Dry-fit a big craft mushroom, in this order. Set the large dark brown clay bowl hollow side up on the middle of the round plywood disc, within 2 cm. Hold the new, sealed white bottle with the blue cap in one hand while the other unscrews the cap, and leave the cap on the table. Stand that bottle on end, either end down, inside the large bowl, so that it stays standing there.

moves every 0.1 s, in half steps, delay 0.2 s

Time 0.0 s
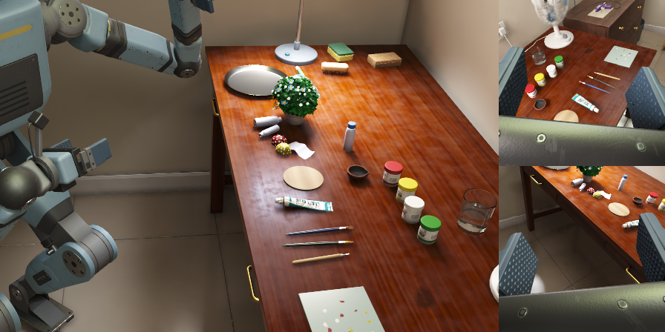C535 R435674515550507586582464455094e352749494 L499630617569507428429530436094e466714700

hold
L502500500
L512504498499500504500
L527510492499500508500
L546516486498500514500
L565524481497498520500
L582534475499498524500
L595546469498498526500
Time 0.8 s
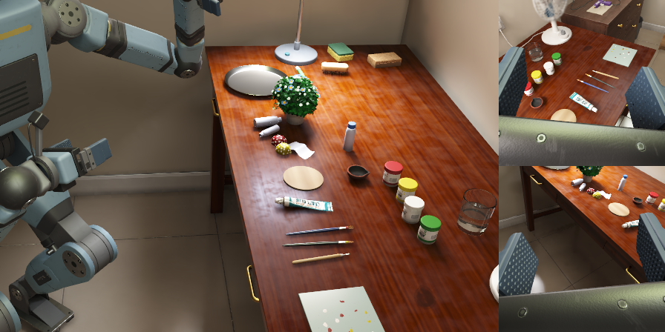C535 R435674515550507586582464455094e352749494 L505632615568511428428525436094e467714699

L606558464500496530500
L613574459501494535500
L617590454503492537500e521494465
L618608452505490537500e521490467
L615620455509488538500e523488467
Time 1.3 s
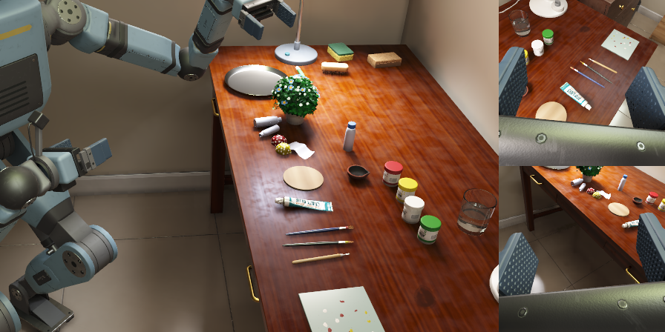C535 R435674515550507586582464455094e352749494 L532647606565529430426504433094e472713692

L611632459511486538500e523484465
L604640466513484534500e523482463
L596644475516482532500e521482465
L586642490518480531500e521480465
L576638503520480527500e519480466
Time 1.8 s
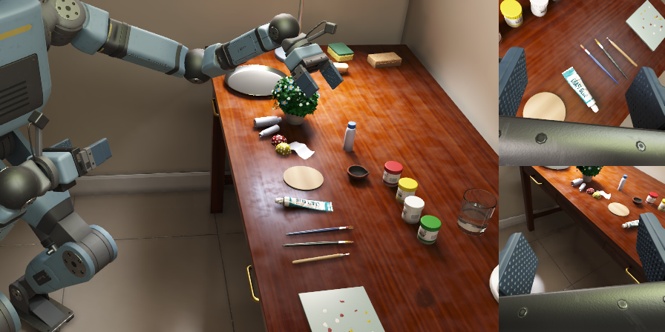C535 R435674515550507586582464455094e352749494 L564681594557557441436485424094e478709682

L567628515521480521500e518478470
L559616526520480517500e516478472
L550602535520480515500e514480474
L541586540518480513500e513480476
L536568543517482510500e509482481
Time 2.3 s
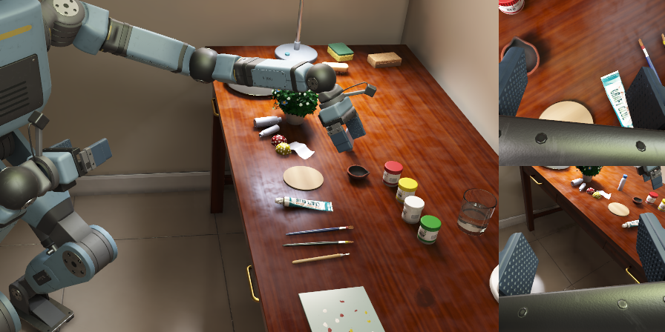C535 R435674515550507586582464455094e352749494 L584718596550578463455487412094e483703672

L528552542515486506500e510484483
L521538537512488504500e508488489
L514526528510490503500e505490491
L510514517
L505506507502498500500
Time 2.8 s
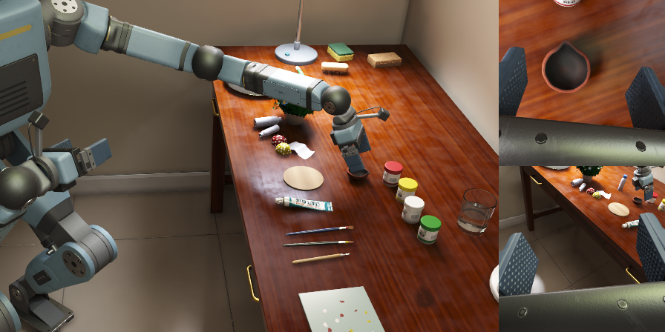C535 R435674515550507586582464455094e352749494 L593736607547587483470497405094e486699667

hold
hold
L500518498500500500488
L500536498500500500476
L502544498
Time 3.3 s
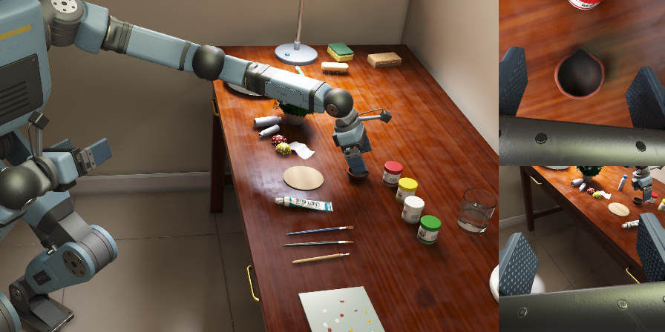C535 R435674515550507586582464455094e352749494 L595737609547587486473500404094e487698666

L502540500
L500522498
hold
hold
L500500500500500500482
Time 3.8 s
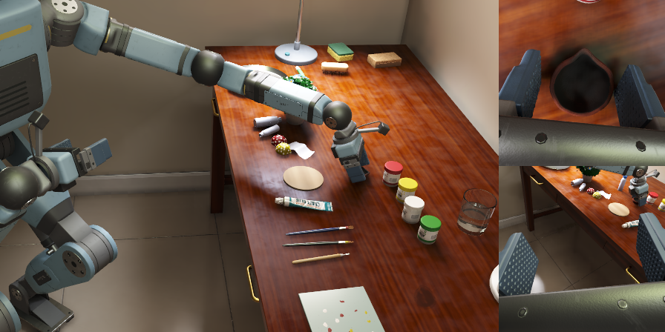C535 R435674515550507586582464455094e352749494 L595747609546588486472500404070e486701663

hold
hold
hold
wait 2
L492476499500502500500
L480454497500504500500
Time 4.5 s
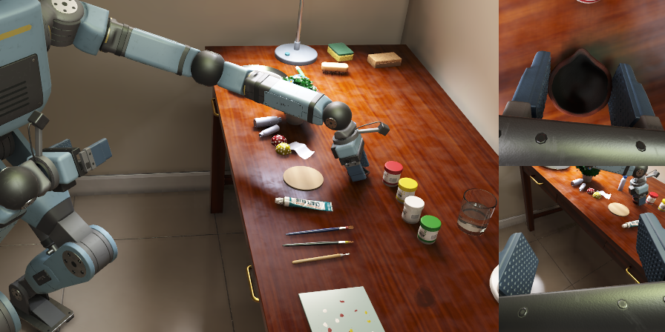C535 R435674515550507586582464455094e352749494 L595747609546588486472500404055e486701663

L456442494500506500500
L431444488500506500500
L407464487500508500500
L393486485500508500500
L391504483500508502500
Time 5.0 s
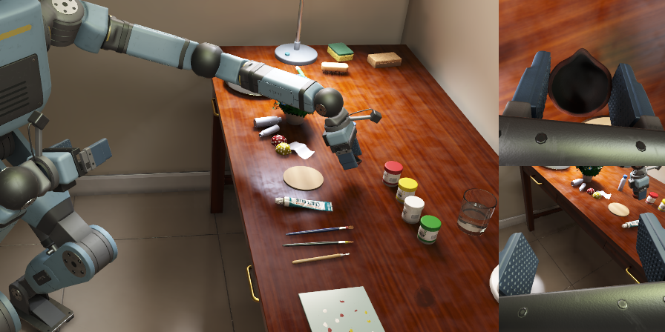C535 R435674515550507586582464455094e352749494 L583734607546587484468500405055e483699679

L401520484500508502500
L431542488500508502500
L464556495500506502500
L486548498
L494530497
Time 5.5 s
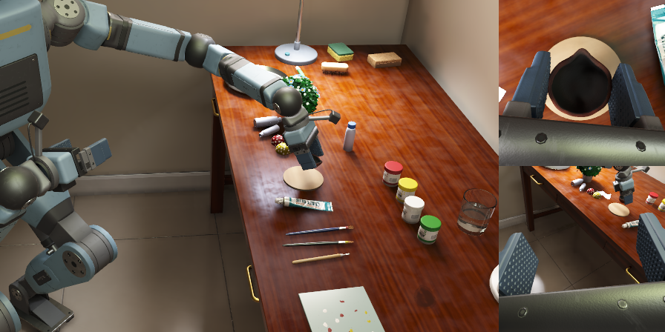C535 R435674515550507586582464455094e352749494 L559738603545587481462500408055e478701691

L498514500
hold
hold
hold
R512510504500502500500 L500500500500500500521
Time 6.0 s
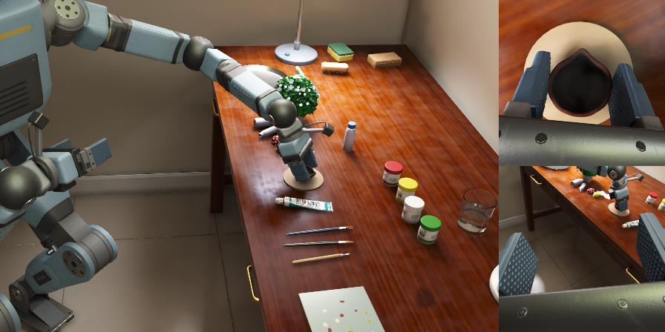C535 R435674515550507586582464455094e352749494 L557745603544588481461500408055e477703691

R525520508500506498495 L500496500
R537526511500508498500 L502476500
R545532512500508498490 L502450502502502500500
R551540513500510498500 L507432511508514499500
R556544516500512498495 L517424521518532500497
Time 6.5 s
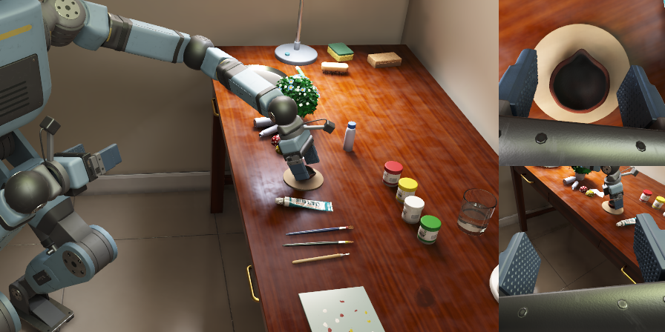C535 R441679517554506584580464452084e352750496 L558742603544588481461500408076e477703692

R560544516500512498500 L530428534530552502500
R562546517500512498496 L538434546536570503500
R562548517500514498500 L541438552538580503497
R562548519500514498495 L541440552538582505500
R560546516500512498500 L543446552533582507497
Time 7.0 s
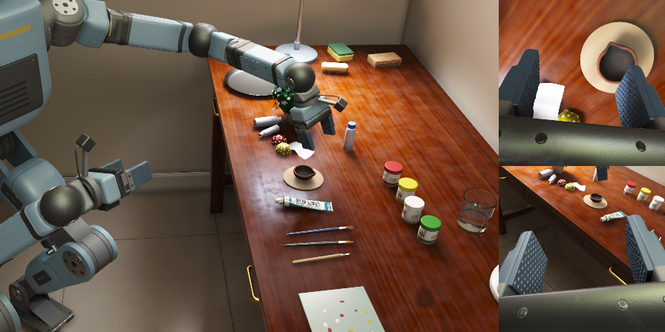C535 R458691521563505578573462443075e354752504 L565722612535592485424518438070e480693692

R560546516501512496496 L545456557531584508500
R562546517501514496500 L548472561527584508497
R562546517500514498495 L552484564525586510500
R560546516500512498500 L555498566523588511497
R556544516500512498497 L555510566519586511500
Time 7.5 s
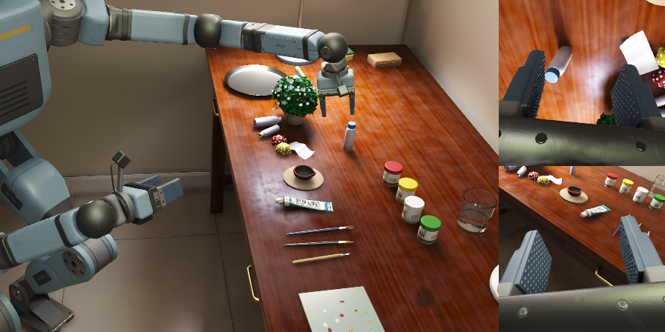C535 R477706527573502568563460434061e358753515 L579710630516598492405518527064e486681683

R550540515500512500500 L548522559515584510497
R545534512500510500500e510492497 L538530548512578512500
R537526509500508498500e508492487 L522532527511560510497
R526520504500506498500 L509530509507540505500
R514510504 L501520504504522503497
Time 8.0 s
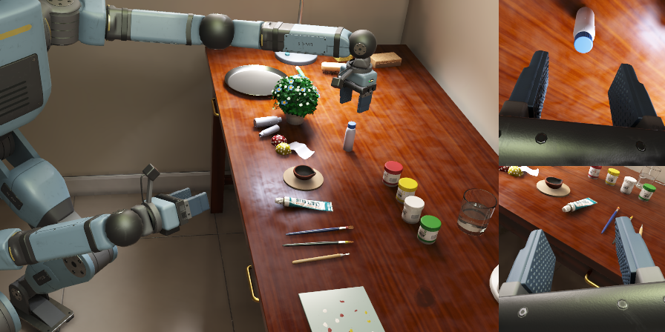C535 R491716531579501561556460428058e362751518 L590716644501600499447502585055e492674665

R504502503500502500497
R500500500500500500497
hold
hold
hold
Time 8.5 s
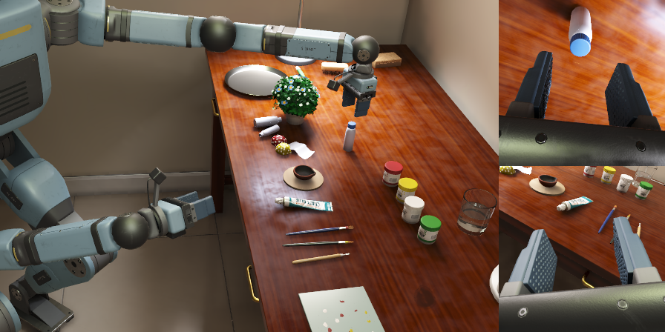C535 R492717531580500560555459427055e362751519 L590718644500600500456500590052e492675663

hold
L500516498500500500494
L500534498500500500488
R500500500 L500542498
L498542498500500500496
L498534498
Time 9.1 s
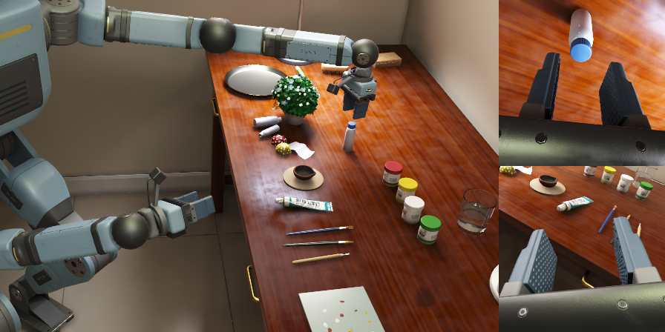C535 R492717531580500560555459427055e362751519 L591723644500600500456500590040e492677662

L500528500
L500516500
hold
hold
L500500500500500500482
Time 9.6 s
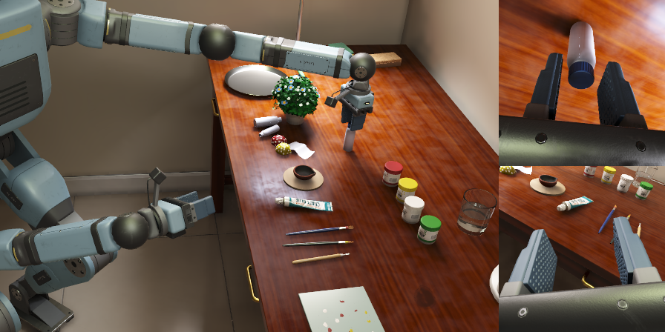C535 R492717531580501560555459427055e362751519 L590731644500600500456500590036e492680661

hold
hold
hold
hold
hold
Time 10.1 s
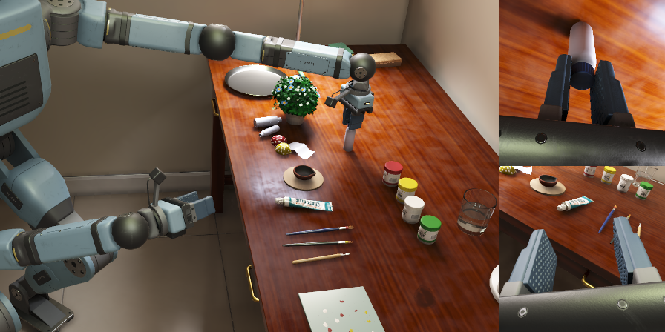C535 R492717531580500560555459427055e362751519 L590731644500600500456500590021e492680661

L500478500500502500492
L498456498498506498500
L485448480497516494500
L466454457495526493500
L446466436495532491500
L432478422493534489500
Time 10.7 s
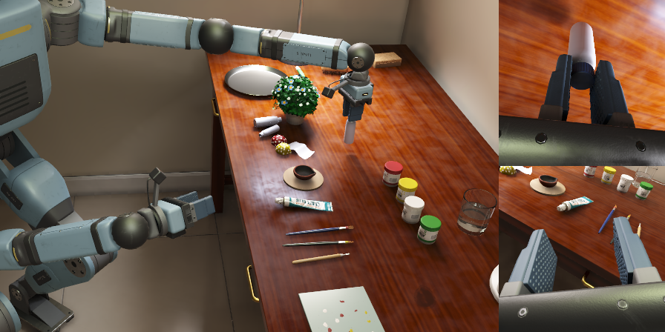C535 R492717531580500560555459427055e362751519 L587720639504600498467503594021e490679672

L425484415493534489500
L427484413495534489500
L428486411497534490500
L426484411497534490500
L426484411498534488500
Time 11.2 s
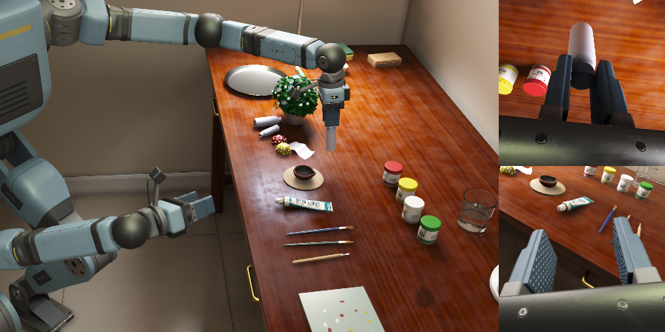C535 R492717531580500560555459427055e362751519 L569715619513599492496508600021e486682684

L427486413498534488500
L427486413498534488500
L428484411500532486500
L428482411500532486500e508512471
L427482413500532486500
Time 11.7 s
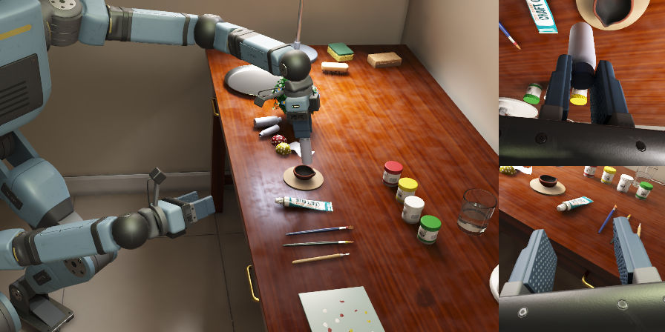C535 R492717531580500560555459427055e362751519 L549711595522597485529508595021e485683685

L427484415502534484500
L429484415502532484500
L431484418502530484500
L436486424504528486500
L450488441504522488500
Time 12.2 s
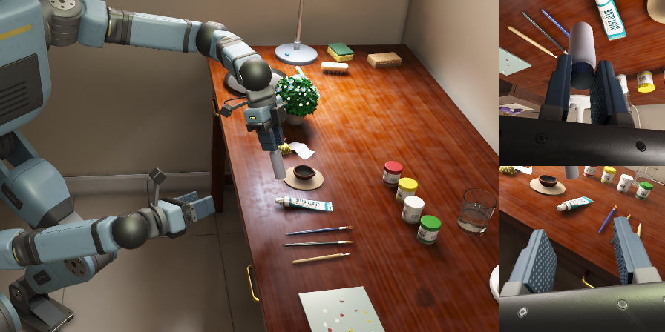C535 R492717531580500560555459427055e362751519 L529706571531593479557500582021e488685676

L467492459501514492500
L484496482501506496500
L497500495500502500500
hold
L500500500
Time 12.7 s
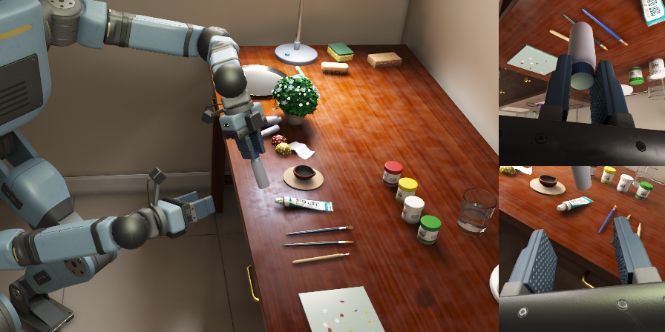C535 R492717531580500560555459427055e362751519 L519704559535591476568493573021e490685667

R504500503
R518500513
R537500527e525482495
R553502540e534470476
R562502545e544462486
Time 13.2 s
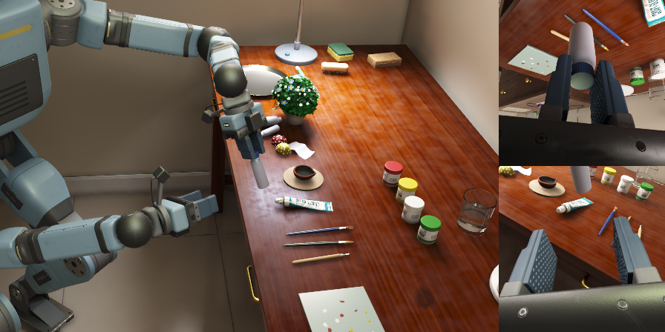C535 R497717534580500560555459427055e366749519 L519704559535591476568493573021e490685667

R566502548e549456493
R566500552e551452493
R566502550e553448493
R562502545500500502493e553444499
R551500537e544450504 L500500500
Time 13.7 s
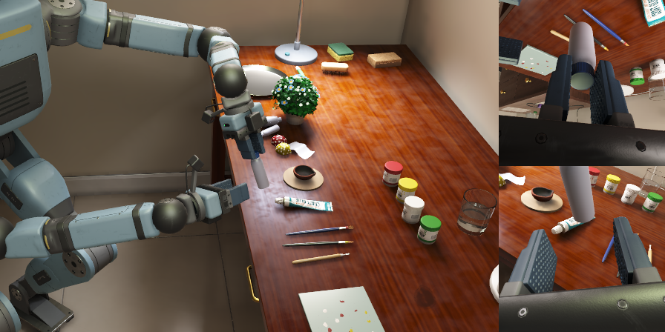C535 R513718546580500561555459427055e376739516 L519704559535591476568493573021e490685667

R536498529500502500493e534458501
R520498515e519470482
R506500503500500500500e509476463
R500502498e504478456
Re506476458
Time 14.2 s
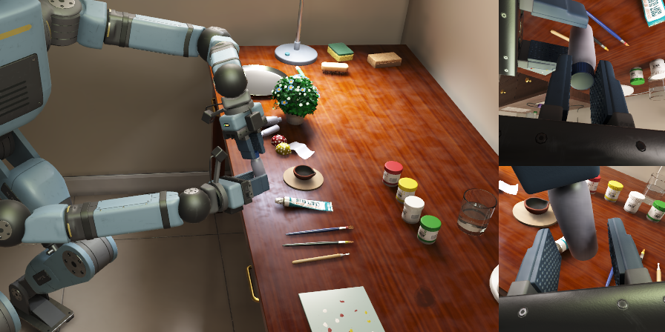C535 R523718554580501560555459427046e387727515 L519704559534591476568493573021e490684667

Re505476462
Re505476466
R502500502500500500493e508476475
R511500510e514480500
R520498517
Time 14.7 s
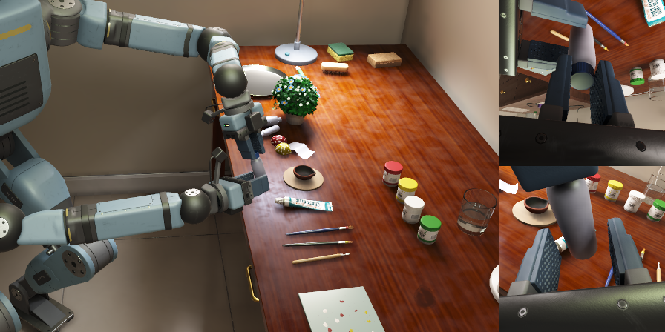C535 R523718554580501560555460427046e389720505 L519704559534591476568493573021e490685667

R516498514
hold
hold
R500500500500500500493
hold
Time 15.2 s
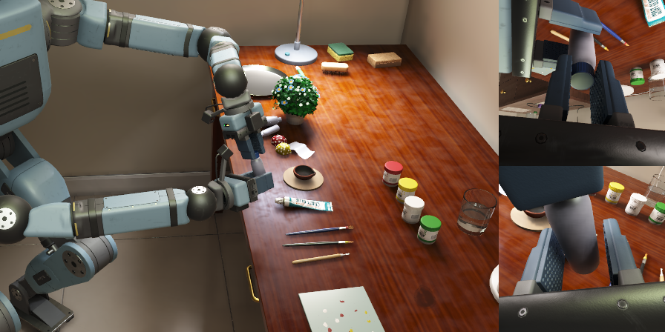C535 R526718557580501560555460427039e392717507 L519704559534591476568493573021e490685667

R500500500500500500493
hold
R500500500500500500493
hold
hold
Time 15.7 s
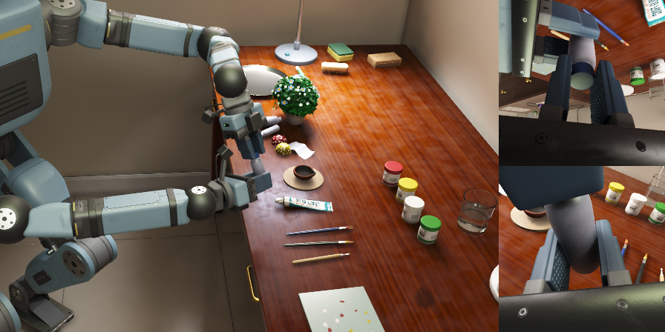C535 R526718557580501560555460427027e392717507 L519704559535591476568493573021e490685667

hold
L500500500491478505500
L500500500482452514500
L500500500471424520500
L500500500464406525500
L500500500462400527500
L500500500462400525500
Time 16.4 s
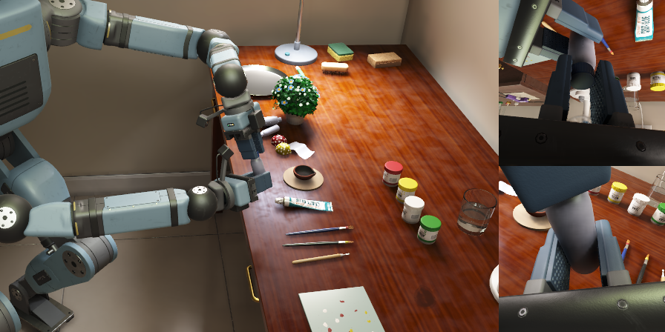C535 R526718557579501561557459428027e392716507 L519704559535591476541508591021e490687666

L500500500464402525500
L500500500462402527500e492536487
L500500500462402525500
L500500502464404525500
L500500500464404525500
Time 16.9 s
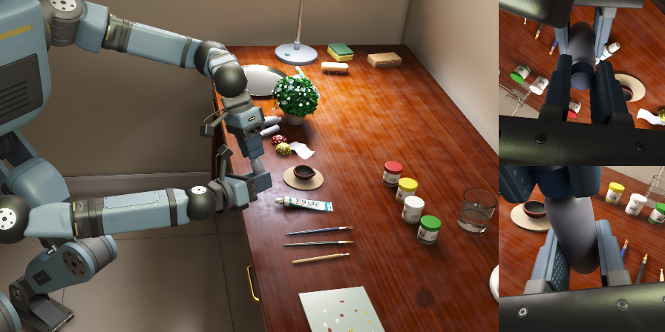C535 R526718557580500560555459427027e392717507 L519704559534591476447540575021e488695663

L500500500464402525500e488536482
L500500500464402525500
L500500502464402525500
L500500502462402525500e490526484
R500500498 L500500502462402525500e493516489
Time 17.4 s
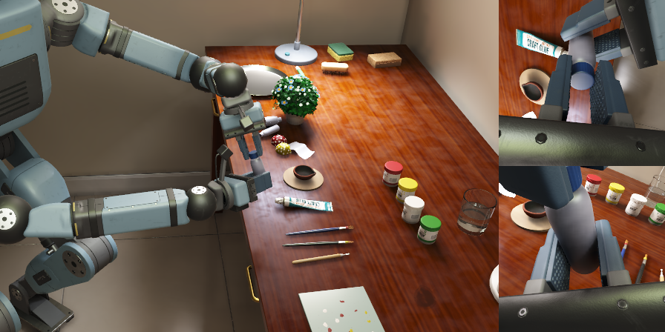C535 R526718557580500560555459427027e392717507 L519703559535591476406532486021e485705659

L500500500464402525500e499504496
L500500500464402525500e499502496
L500500502464402527500e500500500
L500500502464404527500e503494505
L500500500464402525500e502498500
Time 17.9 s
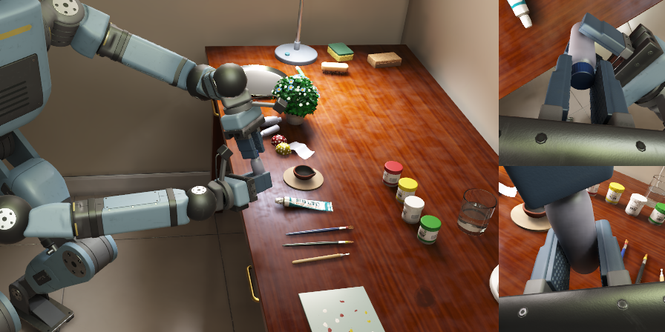C535 R526718557580500560555459427027e392717507 L519703559535590476457492410021e483709656

L498500500464402525500e500500498
L498500500464402527500e500500500
L500500502464406525500e500500500
L500500502469418522500e501494504
L500500500475434519510
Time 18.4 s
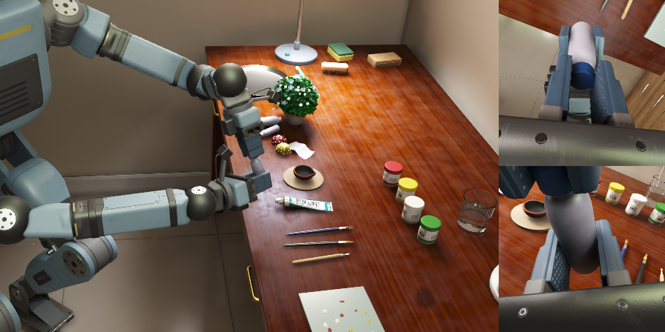C535 R526718557580500560555459427027e392717507 L519703559535590476550460423021e483709656

L500500500486462510509e499502496
L498502500497488504500
hold
L500500500502504500500
L500500500509524493500
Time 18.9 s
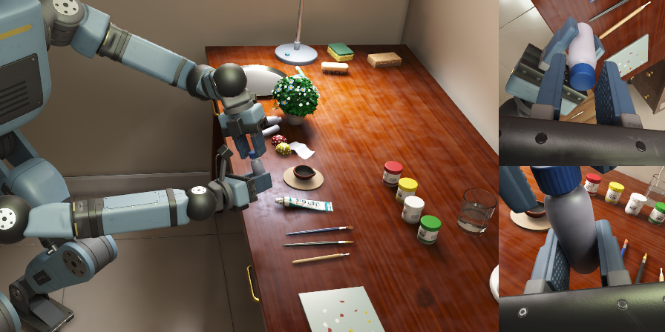C535 R526718556580501560555460427027e392717507 L519703559535591476584458465030e483709656

L500500500518548486500
L500498500527572482500
L500498500534588476500
L500500500536594475500
L500500500538598475500
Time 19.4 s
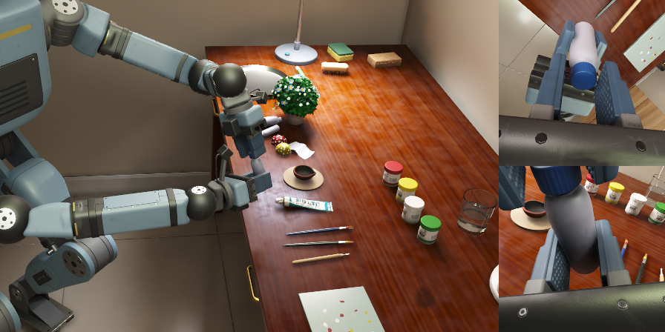C535 R526718557580501560555460427027e392717507 L518703559535591476562459433030e485705659

L500500500538598475500
L500500500536598475500
L500500500536598475500
L500498500538596475500
L500498500538596473500
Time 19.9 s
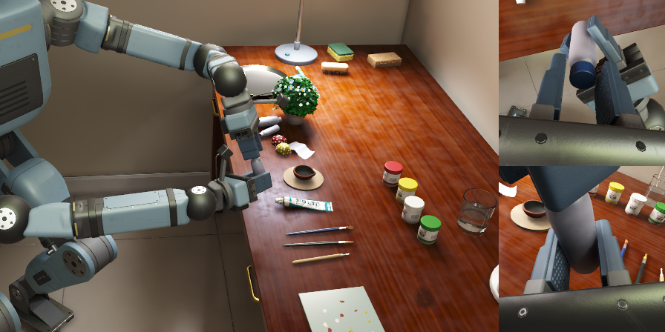C535 R526718557580501560555460427027e392717507 L518703559535591476472486405030e488695663

L500500500536598475500
L500500500536598475500
L502500502538598475500
L500500500538598475500
L500500500536596475500
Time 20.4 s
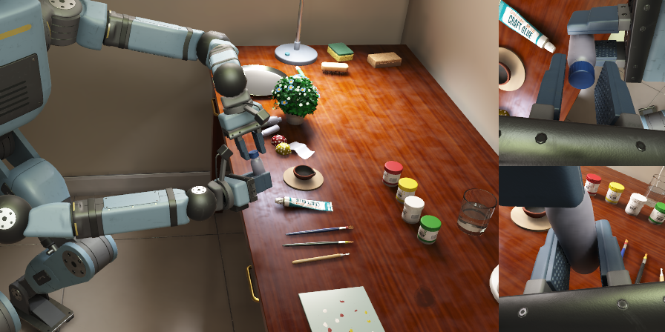C535 R526718557580501560555460427027e392717507 L519703559535591476409527469030e490687666

L500500500536598475500
L500498500538598473500
L500500500538598473500
L500500500536596475500
L500500500536596475500
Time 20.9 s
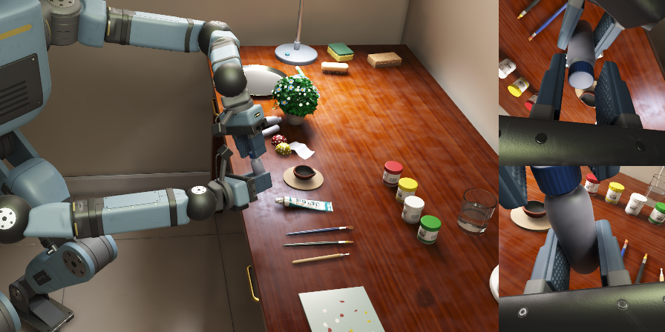C535 R526718557580501560555459427027e392717507 L519703559535591476435542564030e491680668

L500500500538598475500
L500498500538598475500
L500500500536594475500
L500500500531582478500
L500500500525566481492
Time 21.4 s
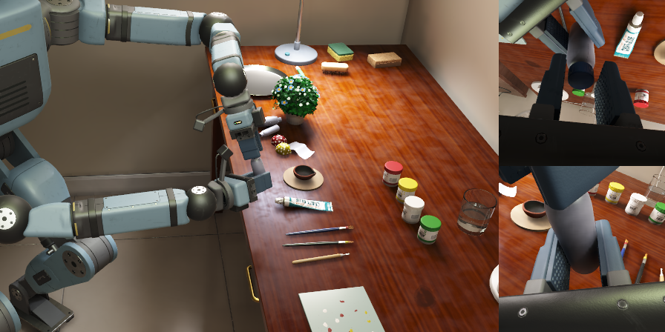C535 R526718557580501560555460427027e392717507 L519703559534591476525516595030e491674669

L500500500516538490500
L500500500505512497492
L500500500500500500492
hold
L500500500500500500492
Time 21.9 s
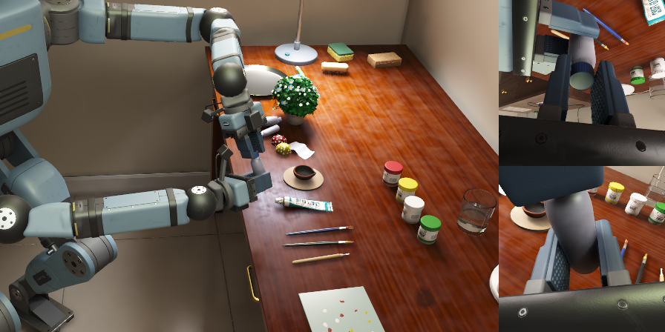C535 R526718557580501560555460427027e392717507 L519703559535591476569493572022e491672669

hold
hold
L500500500491476507500
L500500500482452514500
L500500500473430518500
L500500500466412524500
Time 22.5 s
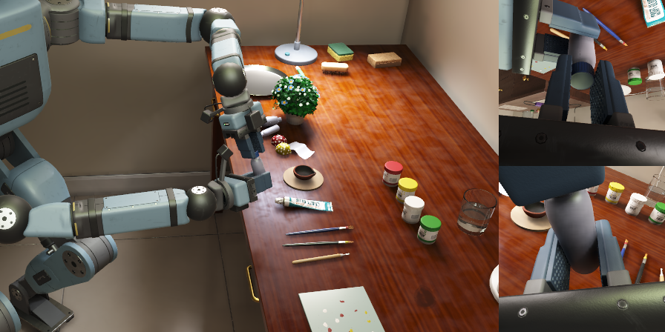C535 R526718557580501560555460427027e392717507 L519703559535591476563497578021e491672669

L500500500464406525500
L500500500464404525500e499516496
L500500500464404525500
L500500500462404525500
L500500502462404525500
